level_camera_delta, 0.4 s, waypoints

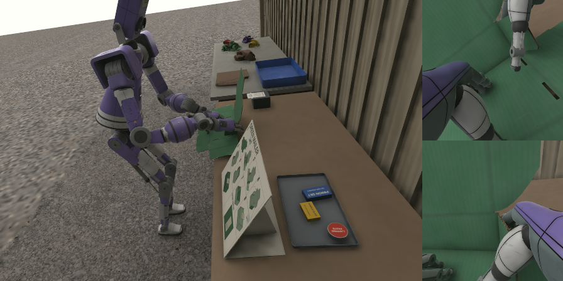R 18 692 1201, 20 75 64, 98 -11 -18, 96, tips 15 -12 123, 20 105 125, 4 106 125, -13 107 122. L -60 733 1284, 21 98 0, -98 21 2, 96, tips 17 11 122, 21 -106 124, 3 -104 126, -13 -107 122. Base. Camera 1532, -7 53 84, 99 13 0

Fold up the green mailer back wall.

R496529504500500481500t500500500i504497501m501500500r500500500 L503509501500501524500t502496501i500500500m503496500 B500500500
